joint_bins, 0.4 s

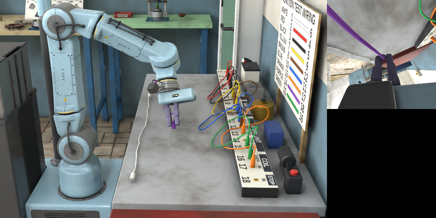R joints 1 -7 -5 123 -59 69 -84, 378 -142 81, 12 -56 -82, 96 -13 23, 10. Torso joints 276. Base. Camera 412 -1302 597, -5 92 -38, 100 4 -1

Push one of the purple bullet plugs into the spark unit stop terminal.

132 133 118 100 168 130 134 0 128 128 128 128
